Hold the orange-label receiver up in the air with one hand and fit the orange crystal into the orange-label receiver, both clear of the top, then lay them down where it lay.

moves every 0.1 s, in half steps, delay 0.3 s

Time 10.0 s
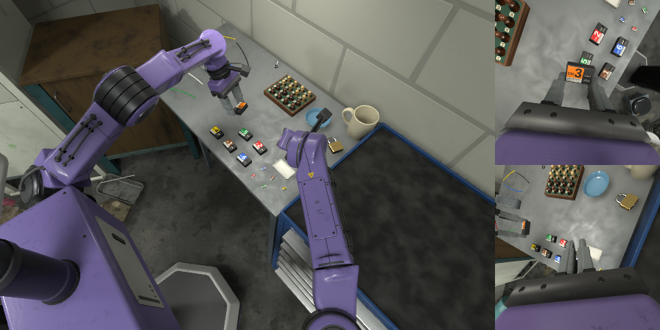C561 R524666363497574568592529473009e528634242 L485682404529593478443498418044e438599345

R473478516535464490500 L541488450488514481500
R472480514535464490500 L541490450488514481500
R472482514535464490500 L539492450488514481500
R472484514537464490500 L539492450488514481500e498498501
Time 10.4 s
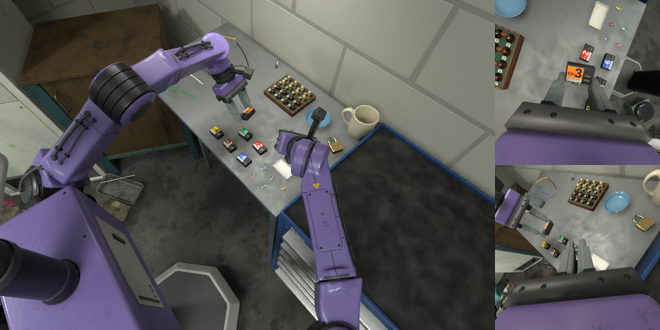C561 R520662366487562578596528494009e529639240 L490680397535589470437499422044e437598345

R474486514537464490500 L539492450489514479500e500500502
R472488512537466490500 L539492450489514479500e499502504
R472490512537466490500 L539494450488514481500e498504508
R473490510535466490500 L539494450486514480500e498504510
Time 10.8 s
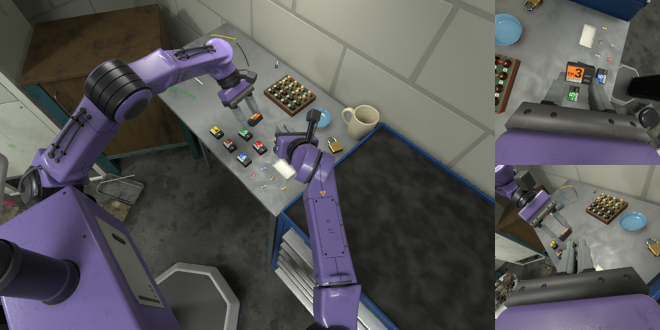C561 R515659368472545585596520521009e528649239 L497679389542582461431501428044e436597345

R473492510535464490500 L538492452488514481500e500506510
R471492510535464490500 L538492452488514481500e502508511
R473492510535464490500 L536494451488514481500e502508511
R478492507531470491500 L533494458490512483500e502508509
